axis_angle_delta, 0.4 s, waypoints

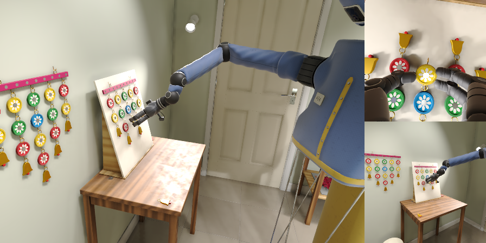R 919 -468 247, 77 -25 -59, 28 96 -4, 39, tips 0 -31 159, 15 31 161, -15 31 160. Base. Camera 770 806 720, -9 -93 -35, -100 7 6

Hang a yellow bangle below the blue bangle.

position: 0.6 -0.2 -0.7; rotation: -0.31 -0.95 -0.01 7.2; gripper: 2.4; thumb: 0.0 1.1 -0.5; index: 0.0 -0.9 -0.3; middle: 0.0 -0.8 -0.3
base: 0.0 0.0 0.0
